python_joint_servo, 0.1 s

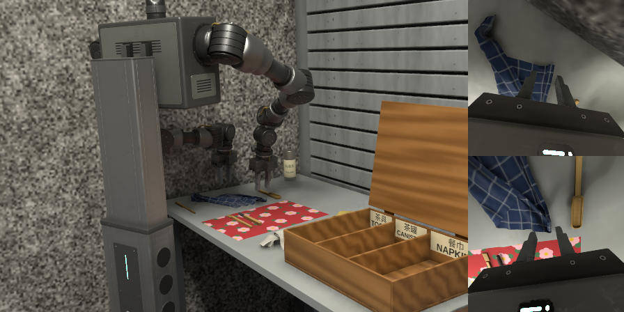R joints 67 11 -111 74 -51 -14 78, 496 -78 67, 4 14 -99, 96 -29 0, 38. L joints 21 -5 -28 72 30 -94 77, 518 125 67, 2 7 -100, 98 -18 0, 38. Torso joints 945. Base. Camera -1255 -1229 639, 79 58 -21, 58 -81 -6
right.servo_j([1.161, 0.193, -1.936, 1.294, -0.890, -0.245, 1.364])
right.gripper.move(0.038)
left.servo_j([0.367, -0.080, -0.489, 1.253, 0.524, -1.641, 1.352])
left.gripper.move(0.038)
torso.move(0.945)
base.move(0.000, 0.000, 0.000)

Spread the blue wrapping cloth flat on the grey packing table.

right.servo_j([1.159, 0.189, -1.938, 1.290, -0.891, -0.247, 1.364])
left.servo_j([0.366, -0.081, -0.486, 1.249, 0.522, -1.635, 1.351])
